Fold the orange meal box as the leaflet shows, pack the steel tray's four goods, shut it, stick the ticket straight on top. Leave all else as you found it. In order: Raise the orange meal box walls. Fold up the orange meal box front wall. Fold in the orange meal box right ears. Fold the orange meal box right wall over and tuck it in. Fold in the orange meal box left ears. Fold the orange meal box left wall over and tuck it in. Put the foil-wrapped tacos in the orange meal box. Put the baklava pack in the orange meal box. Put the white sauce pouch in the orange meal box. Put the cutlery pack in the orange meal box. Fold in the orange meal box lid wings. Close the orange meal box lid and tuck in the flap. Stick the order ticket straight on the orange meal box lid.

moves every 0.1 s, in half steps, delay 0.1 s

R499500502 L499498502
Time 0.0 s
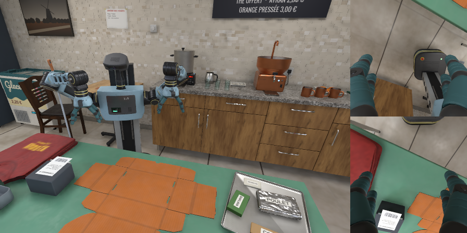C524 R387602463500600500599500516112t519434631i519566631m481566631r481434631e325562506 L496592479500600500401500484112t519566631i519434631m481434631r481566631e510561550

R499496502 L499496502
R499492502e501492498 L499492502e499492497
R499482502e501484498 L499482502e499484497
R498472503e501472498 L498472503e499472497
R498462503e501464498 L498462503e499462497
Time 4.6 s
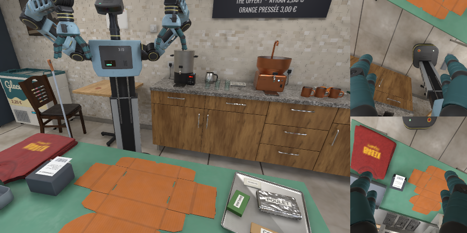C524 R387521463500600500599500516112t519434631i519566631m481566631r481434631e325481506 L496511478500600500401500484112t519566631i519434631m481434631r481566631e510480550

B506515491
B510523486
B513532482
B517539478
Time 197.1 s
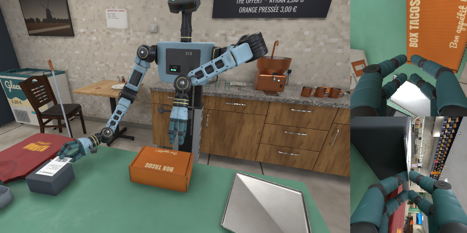C524 R374627418434507425495400495000t518495631i519506631m481504630r481494630e430586524 L504594402491593464523538590005t519510631i519490631m481490631r481510631e576509436

hold
hold
hold
R506496509
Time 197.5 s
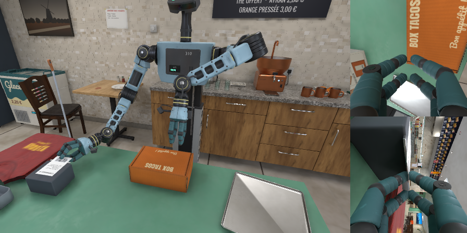C524 R374627418434507425495400495000t518495631i519506631m481504630r481494630e430586524 L503594402491593464523538590005t519510631i519490631m481490631r481510631e576509436

R508494514
R509492520
R509488524
R507480538
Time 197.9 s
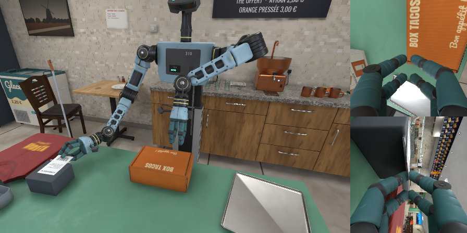C524 R376626420435507425495400495000t518495631i519506631m481504630r481494630e430587527 L504594402491593463523538590005t519510631i519490631m481490631r481510631e576509436

R511466554
R515452563
R514436565499500502500
R514424558
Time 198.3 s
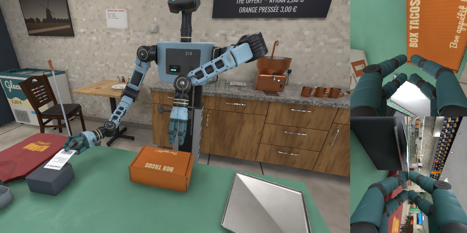C524 R377621427435508425494400494000t518495631i519506631m481504630r481494630e431588536 L504594402491593464523538590005t519510631i519490631m481490631r481510631e576509436

R511418551
R510416544
R509418539
R506438528
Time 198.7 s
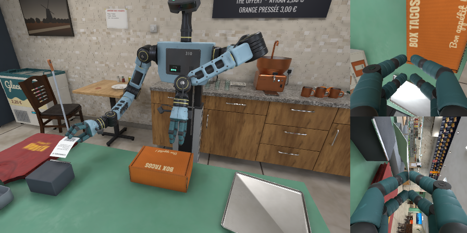C524 R378609435435508425495400494000t518495631i519506631m481504630r481494630e431587548 L504594402491593464523538590005t519510631i519490631m481490631r481510631e576509436

R504462517
hold
hold
hold
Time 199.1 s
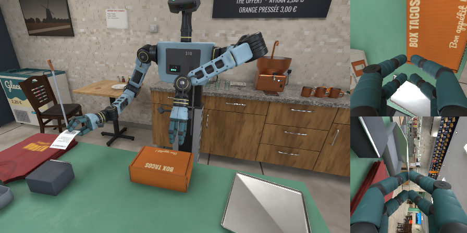C524 R379603438435507425495400494000t518495631i519506631m481504630r481494630e430586553 L504594402491593464523538590005t519510631i519490631m481490631r481510631e576509436

hold
hold
R503498502
Re481490500
Re448472501
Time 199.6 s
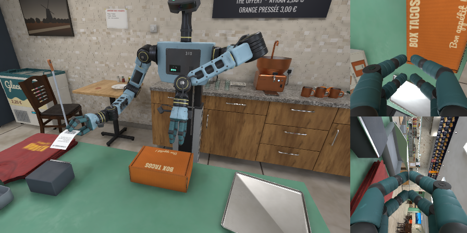C524 R379603438434507425495400495000t518495631i519506631m481504630r481494630e430585553 L504594402491593464523538590005t519510631i519490631m481490631r481510631e576509436

Re419452497
R500498500e405438490
Re405430483
Re410428475
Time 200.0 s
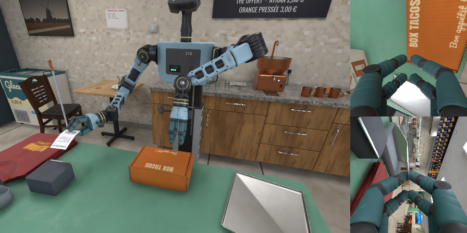C524 R379603437435507425495400495000t518495631i519506631m481504630r481494630e417577552 L504594402491593463523538590005t519510631i519490631m481490631r481510631e576509436

R505498503e422432470 L502500501
R546498498e456464473 L493500500
R597496492503502499500e497504475 L482500498
R643496485504502498500 L473502495
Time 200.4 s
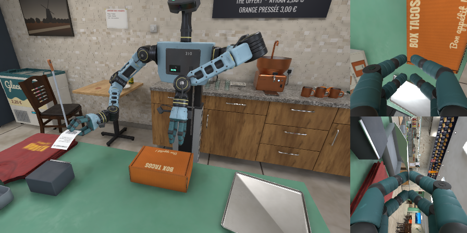C524 R382603437434507425495400495000t518495631i519506631m481504630r481494630e408570549 L503594401491593464523538590005t519510631i519490631m481490631r481510631e576509436

R664494482505502496500 L470502495
R673494480 L468504494
R674492478502502497500e580568458 L468502494
R675492479502502497500e589566452 L468504494
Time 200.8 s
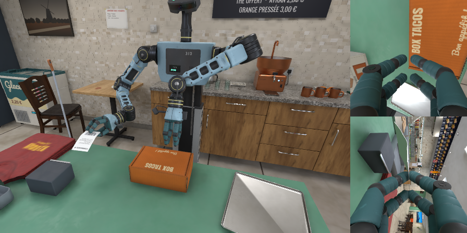C524 R407603435434510426494400493000t518495631i519506631m481504630r481494630e415577546 L498594400491593464523537590005t519510631i519490631m481490631r481510631e571510436

R674494481502502497500e597560447 L465502495
R674494481502502497500e603554444 L465506499
R674496481504502498500 L464512506
R673494480504502498500 L464516508
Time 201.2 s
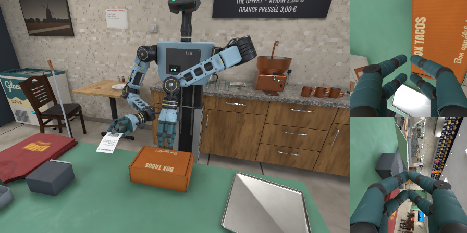C524 R437602431432513427491401491000t518495631i519506631m481504630r481494630e434589536 L492596400491593464523537590005t519510631i519490631m481490631r481510631e564513436

R673494480504502498500 L463518510
R673494480502502497500 L465518511
R673496480503500495500 L464518513
R663516481503500495500e618494439 L464518513
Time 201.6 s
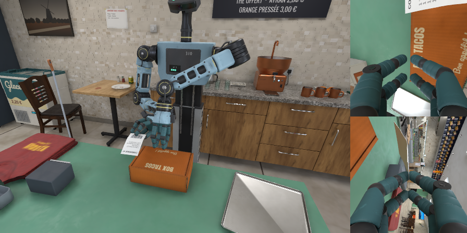C524 R461602428431515429490401489000t518495631i519506631m481504630r481494630e448593529 L486598401491593464523537590005t519510631i519490631m481490631r481510631e560515436

R646536485503500495500e602486438 L464518513
R602538491e568484451 L473514509
R557526495
L492502505
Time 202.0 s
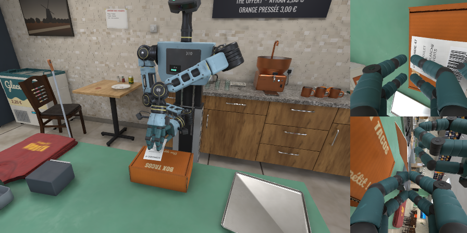C524 R482606426431517430488401488000t518495631i519506631m481504630r481494630e466591520 L481601402491593464523537590005t519510631i519490631m481490631r481510631e555518437

hold
hold
hold
hold
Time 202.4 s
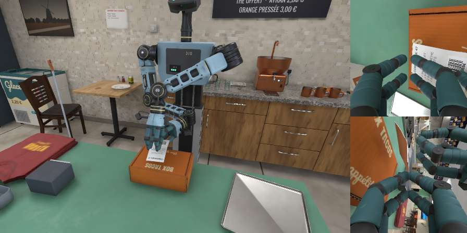C524 R484607426431517429488402488000t518495631i519506631m481504630r481494630e467591518 L481601402491593464523538590005t519510631i519490631m481490631r481510631e554518437

hold
hold
R496500502 L499496502
hold
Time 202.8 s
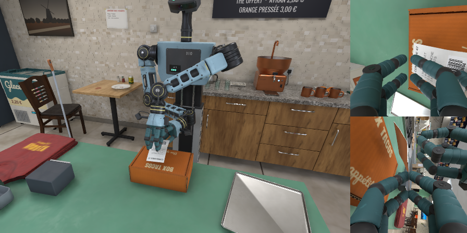C524 R483607426432517429488402488000t518495631i519506631m481504630r481494630e467591518 L481601402491593464523538590005t519510631i519490631m481490631r481510631e554518437

hold
hold
hold
R502512501 L501514503
R502524501 L501528503
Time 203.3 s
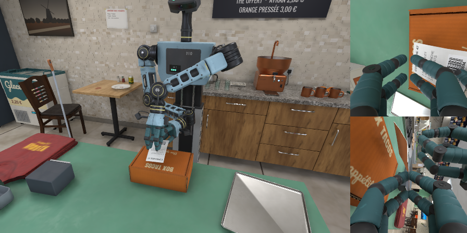C524 R483608426432517429488402488000t518495631i519506631m481504630r481494630e467591518 L481601402491593464523538590005t519510631i519490631m481490631r481510631e554518437

R502534501 L501540503
R499536502e500498488 L501544503e486522503
R499528502 L501546503
L501546503
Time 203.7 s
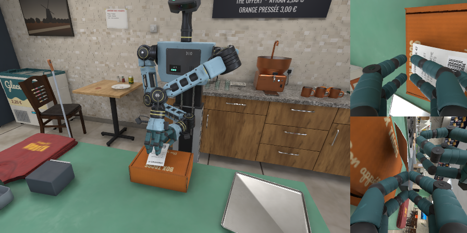C524 R483613425431517429488401488000t518495631i519506631m481504630r481494630e467591517 L481608402491593464523537590005t519510631i519490631m481490631r481510631e552522437

L501542503
L501540503
R501498503 L501536503
L501536503
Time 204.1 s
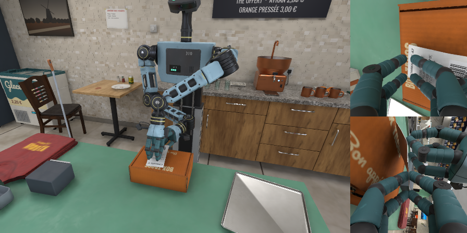C524 R483614425432517429488402488000t518495631i519506631m481504630r481494630e467591517 L481615402491593464523537590005t519510631i519490631m481490631r481510631e550526438

L501534503
Rt500509496i500484492m500487493r500513494 L501534503
Rt500503499i500495498m500495498r500504498 L501524503
Rt500499500i500501500m500501500r500499500 L501514503
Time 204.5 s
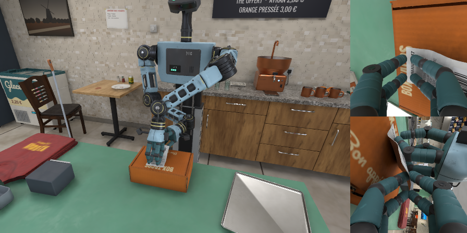C524 R483614426432518429488402488000t518495631i519506631m481505631r481494630e467591517 L481619402491593464523538590004t519509631i519490631m481490631r481509631e550529438

Rt500497500i500503500m500503500r500497500 Lr500501501
Rt500495500i500505500m500505500r500495500
Rt501493500i500506499m500506500r500496500 Lt500503502r500503502
Rt501493499 Lt500504502r500504502
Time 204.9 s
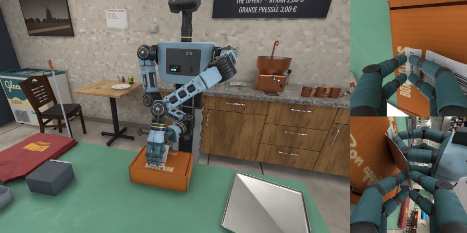C524 R483614426432517429488402488003t518491631i519510632m481508631r481490631e467591517 L481620403491593464523538590002t518508630i519490631m481490631r481507630e549530438

Rt501494499i500502499m500504500 Lr500505502
Rt501496500i500501500r500499500 Lr500505502
Lt500505502
R501500503 Lr500506502
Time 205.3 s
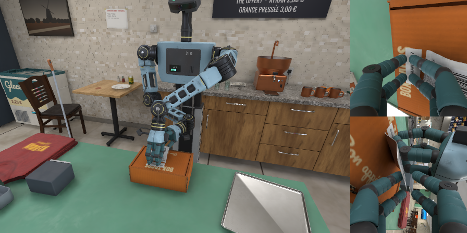C524 R483614426431517429488402488012t519485630i519513631m481513631r481488631e467591517 L481620403491593464523538590002t518508630i519490631m481490631r481508630e549530438

R506500518
R509498534t500500501 Lt500506503r500507503
R513498551t500501500
R516496557t500503500
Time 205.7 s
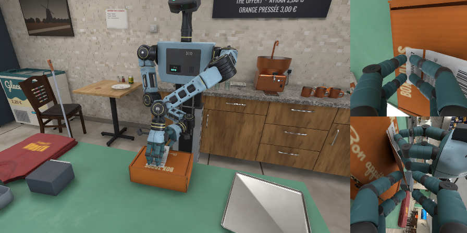C524 R484614428432518429488402488014t519484631i519513631m481513631r481488631e467591518 L481620402490593464523538590003t518509631i519490631m481490631r481509631e549529438

R514498558t500503500 Lt500506502r500507502
R505498560t500495500i500507500m500507500r500492500
R463494564t500486500i500515500m500515500r500484500 L504506512
R412488570i500514500 L509506524t501506502r500507502
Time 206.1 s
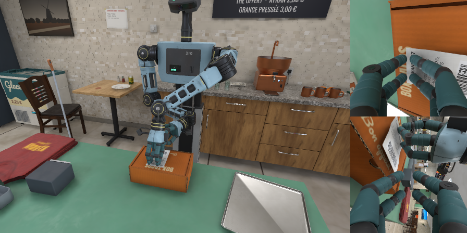C524 R485613439432518429487402488021t519481631i519518631m481518631r481482631e464593526 L481620402490593463523538590003t518509631i519490631m481490631r481509631e549529438

R371480575503500502500r500490500e374502577 L511506540t500507502e504486498
R352470575512498503500e358488581 L512506550r500508503
R356460566536490506500e356472576 L513506555t500507502
R368450552562480510500e363458565 L515506556t500507502
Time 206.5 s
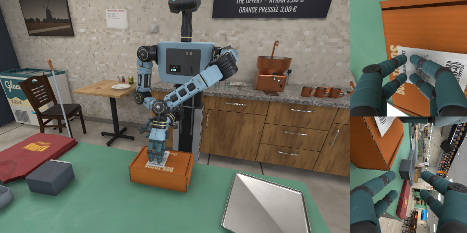C524 R464610450433522429488403481040t519472631i519528631m481528631r481472631e443592539 L482620408490592463522538590004t519510631i519490631m481490631r481509631e551527438

R380440541581468513500e367446547 L516506557
R389434530590458514500e370436527 L516508557t500507502
R396440513591450512500e374426506 L517508556r500509502
R398448493590442511500 L517506553
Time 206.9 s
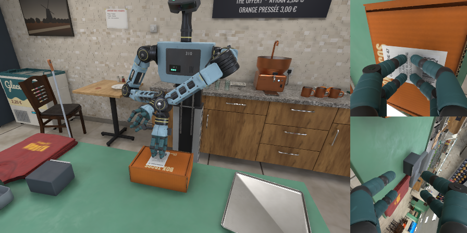C524 R448603455443547433499417444040t519472631i519528631m481528631r481472631e427586545 L484620416490592463522538590005t519511631i519490631m481490631r481510631e551525437

R391448482585436508500 L512506541
R381438483581430506500
R379420509575426500500
R384404539570424497500
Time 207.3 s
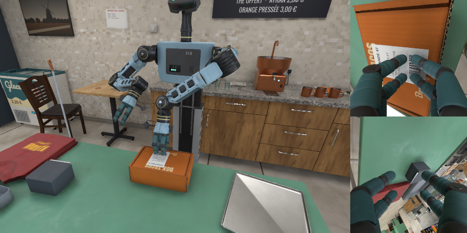C524 R428595453464576446532456416040t519472631i519528631m481528631r481472631e403565544 L485620421490592463523538590005t519510631i519490631m481490631r481511631e552524437

R409406556558430494500e419286555 Lr500507503
R435416556547436492500e459354555
R455430550539442491500
R468450537529454492500
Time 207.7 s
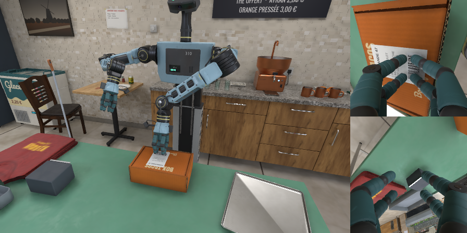C524 R416584461482590460558477422040t519472631i519528631m481528631r481472631e394541551 L485620422491592463523538590005t519511631i519490631m481490631r481510631e552524437

R478470524518472494500 Lt500505502
hold
hold
hold
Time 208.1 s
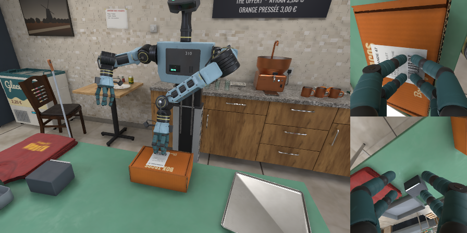C524 R412579465491594466569482430040t519472631i519528631m481528631r481472631e395542555 L485620422491593463523538590005t519511631i519490631m481490631r481510631e552524437

Lt500504502
Lt500505502i500499500m500499500r500508502
L505496503t500519501i500487500m500487500r500522501
L504482500t500527500i500482500m500482500r500530500
L515448502500510496500t500529499r500531499
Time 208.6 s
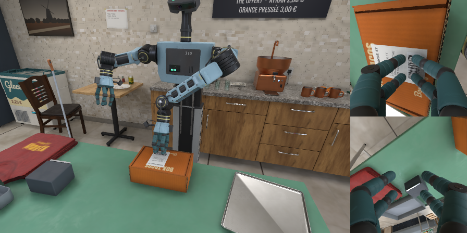C524 R412579465490594467569482430040t519472631i519528631m481528631r481472631e395541555 L485619422491593463523538590024t519521632i519481632m481482632r481520632e552523437

L532406501499526490500t500523498r500525498e543428496
L567382499498540485500t500505499r500506499e578404496
L606386495495550481500t500492500r500492500e609398502
L641408493497552479500t500488501r500487501e642422506
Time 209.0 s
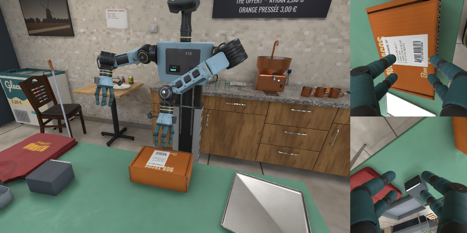C524 R412579465491594467569482430040t519472631i519528631m481528631r481472631e395541555 L491607421490593464536537586052t519540630i519472631m481472631r481541630e558515436

L661428492497554479500t500490501e676464513
R503498502 L670440492498554477500t500495500r500494500e696496525
L672446492498554477500r500497500e705524545
L674448493497554479500e707542572
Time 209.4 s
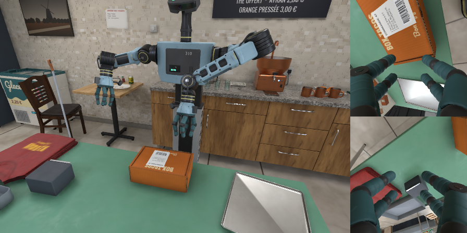C524 R412579465491594467569482430040t519472631i519528631m481528631r481472631e395542555 L515595420490593465563534570041t519529631i519472631m481472631r481529631e583506438

L674448493497552479500e703560598
L676448494497552479500
L674450493497552479500
L674450493495554478500
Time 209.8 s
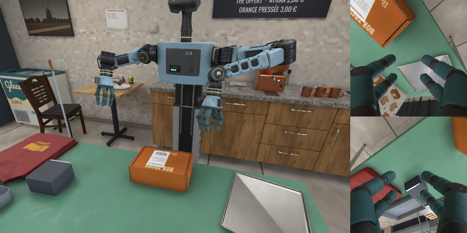C524 R412579465491594467569482430040t519472631i519528631m481528631r481472631e395542555 L545586418489593466585526545041t519528631i519472631m481472631r481528631e623516457

L671452493497554479500
L640460498497544482500
L590476499498528487500
hold
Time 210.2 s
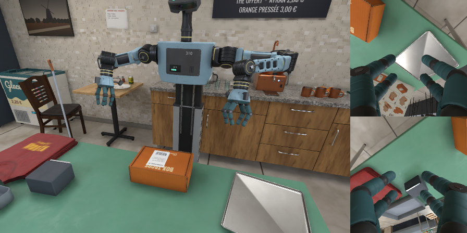C524 R413579465490594467569482430040t519472631i519528631m481528631r481472631e395542555 L568579417489594467596519521041t519528631i519472631m481472631r481528631e636527479

L513496501
hold
hold
hold
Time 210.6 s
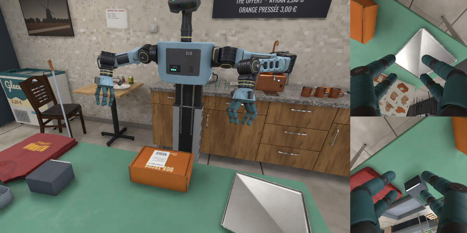C524 R412579465490594467569482430040t519472631i519528631m481528631r481472631e395541555 L569579417490594467597517519041t519528631i519472631m481472631r481528631e637528480

hold
hold
hold
hold
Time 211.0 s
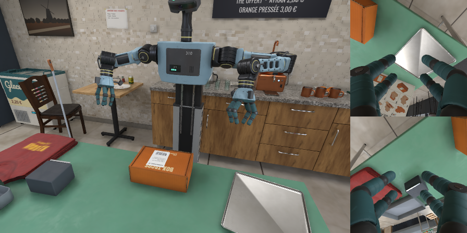C524 R412579465490594467569482430040t519472631i519528631m481528631r481472631e395541555 L570579417490594467597517519041t519528631i519472631m481472631r481528631e637528480

hold
hold
hold
hold
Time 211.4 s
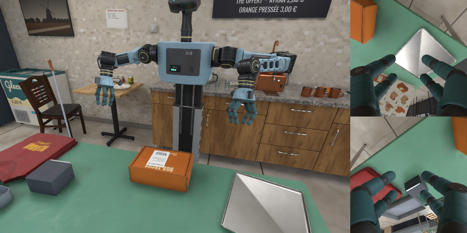C524 R412579465490594467569482430040t519472631i519528631m481528631r481472631e395541555 L570579417490594467597517520041t519528631i519472631m481472631r481528631e637528480

hold
hold
hold
hold
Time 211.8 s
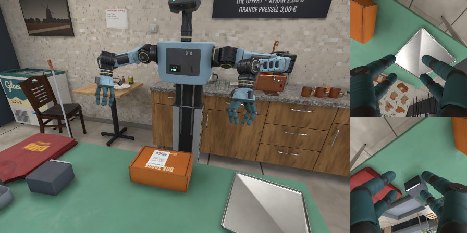C524 R412579465490594467569482430040t519472631i519528631m481528631r481472631e395541555 L570579417490594467597517520041t519528631i519472631m481472631r481528631e637528480

done
